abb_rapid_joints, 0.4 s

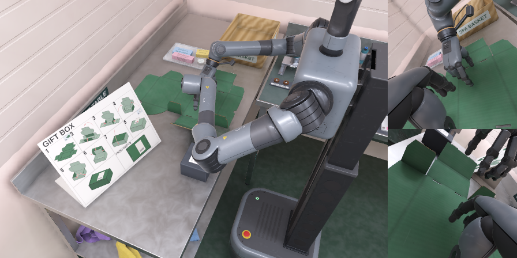R joints 14 47 -24 97 79 -67 -55, 518 -236 30, 0 1 -100, 27 96 1, 47, tips 17 2 124, 27 89 125, 6 44 74, -13 41 66. L joints 48 37 -64 106 55 -49 5, 517 -75 122, 3 -7 -100, -36 93 -7, 82, tips 17 2 124, 28 -95 127, 6 -96 125, -17 -97 121. Torso joints 739. Base. Camera 126 924 1099, 25 -63 -74, -93 -37 0
T_ROB_R: MoveAbsJ [14.5,47.1,-23.6,97.0,79.1,-67.3,-55.1], vmax, fine, tool0;
T_ROB_R: g_MoveTo 47.5;
T_ROB_R: Set_thumb [17.2,2.5,123.6];
T_ROB_R: Set_index [27.4,89.3,125.2];
T_ROB_R: Set_middle [5.6,43.6,73.6];
T_ROB_R: Set_ring [-13.2,40.7,65.6];
T_ROB_L: MoveAbsJ [48.2,36.5,-64.4,105.9,55.3,-49.4,4.7], vmax, fine, tool0;
T_ROB_L: g_MoveTo 81.7;
T_ROB_L: Set_thumb [17.3,2.4,123.5];
T_ROB_L: Set_index [27.9,-95.0,126.7];
T_ROB_L: Set_middle [5.6,-96.5,124.6];
T_ROB_L: Set_ring [-17.1,-97.1,120.9];
Set_torso [738.5];
Set_base [0.0,0.0,0.0];

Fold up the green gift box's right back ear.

T_ROB_R: MoveAbsJ [22.9,47.2,-20.6,82.1,85.5,-72.6,-64.3], vmax, fine, tool0;
T_ROB_R: g_MoveTo 36.6;
T_ROB_R: Set_thumb [17.5,11.6,112.9];
T_ROB_R: Set_index [26.9,79.6,111.4];
T_ROB_R: Set_middle [5.6,43.7,75.2];
T_ROB_R: Set_ring [-13.2,40.7,66.3];
T_ROB_L: MoveAbsJ [52.3,22.2,-70.4,87.0,59.1,-46.3,-4.6], vmax, fine, tool0;
T_ROB_L: g_MoveTo 81.9;
T_ROB_L: Set_thumb [17.2,2.2,123.6];
T_ROB_L: Set_index [28.0,-96.4,124.6];
T_ROB_L: Set_middle [5.6,-95.4,124.6];
T_ROB_L: Set_ring [-17.2,-95.3,121.0];
